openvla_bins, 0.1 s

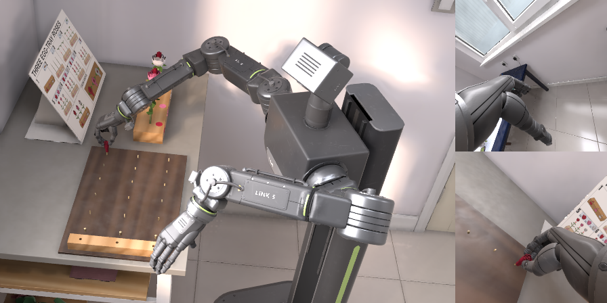R -392 -31 2040, -10 76 65, -99 -14 1, 9, tips 13 28 104, 20 50 106, 5 49 105, -8 34 51, -17 33 46. L -115 219 1345, -10 75 65, 80 -33 50, 81, tips 13 10 103, 18 -89 104, 3 -90 105, -11 -90 102, -24 -88 86. Base. Camera 1402, 10 -75 -65

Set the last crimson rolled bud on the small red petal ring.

133 116 123 128 128 128 0 128 128 128 128 128 128 128 128 128 128 128 128 128 128 128 128 128 128 128 128 128 255 128 128 128 128 128 128 128 128 128 128 128 128 128 128 128 128 128 128
